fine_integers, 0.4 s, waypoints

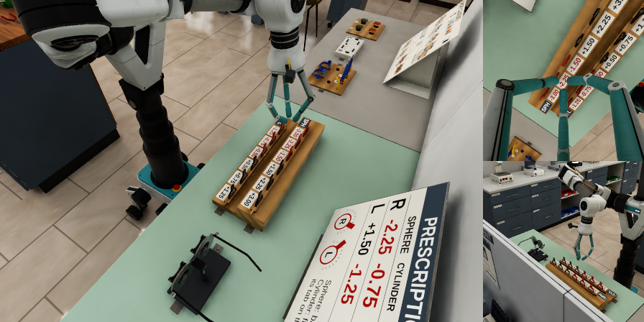R 569 7 1063, 21 5 -98, -98 -2 -21, 15, tips 0 -15 199, 11 6 198, -11 6 198. Base. Camera 732 -533 1542, -31 55 -78, 85 52 3
56945,652,106323,-21136,20613,-1658,1462,0,-1487,19867,1142,647,19842,-1142,647,19842,0,0,0

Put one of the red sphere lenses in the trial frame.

59427,5711,100332,-21916,22170,-223,2070,0,-1674,19925,1448,848,19934,-1449,848,19935,14,-3,-1
